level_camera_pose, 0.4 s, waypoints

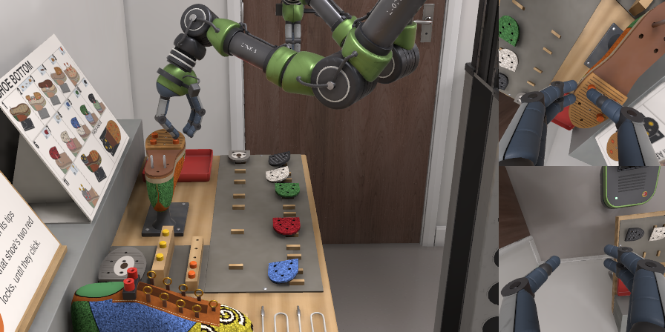R 112 466 1797, 0 100 0, -3 0 -100, 65, tips 0 -41 146, 12 40 146, -12 40 146. L -158 528 1363, 3 100 2, -87 4 -50, 14, tips 0 16 145, 12 -15 146, -12 -16 147. Base. Camera 710, -1 41 91, 100 1 0
R528616699500600500497500400065t500500500i500500500m500500500 L460632591503600502413504450014t500500500i500500500m500500500 B500500500

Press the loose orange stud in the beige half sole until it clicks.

R528616699500600500497500400064 L461634591504600503413505450016t500502501
